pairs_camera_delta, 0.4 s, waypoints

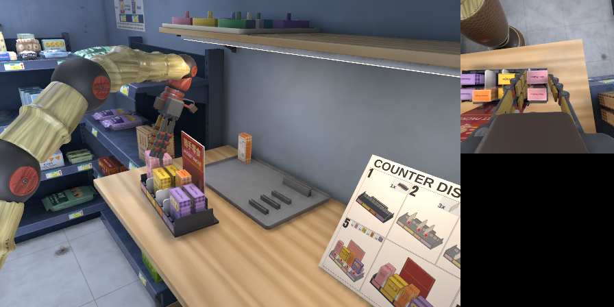R -249 -17 1065, -36 92 15, -53 -33 78, 48. Base. Camera 565, 2 -92 -39

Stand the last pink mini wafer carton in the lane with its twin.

position x=+0 y=+19 z=+9 rotation rx=-0.2 ry=-0.1 rz=+0.0 grip=+10 | base forward=+0 left=+0 turn_left=+0.0
